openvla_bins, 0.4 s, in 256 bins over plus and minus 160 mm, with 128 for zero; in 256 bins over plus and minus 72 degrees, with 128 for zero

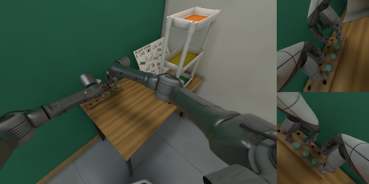R -193 -63 882, 1 70 71, -82 -40 40, 33, tips 15 26 134, 25 75 135, 6 76 135, -11 43 71. L -267 6 849, 0 71 71, 9 71 -70, 33, tips 15 -26 134, 26 -75 135, 7 -75 136, -11 -44 71. Base. Head -15 45. Camera 674, 0 -70 -71

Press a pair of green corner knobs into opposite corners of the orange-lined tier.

127 138 139 128 128 128 82 128 128 128 128 128 128 128 128 128 128 128 128 128 128 128 128 128 128 82 128 128 128 128 128 128 128 128 128 128 128 128 128 128 128 128 128
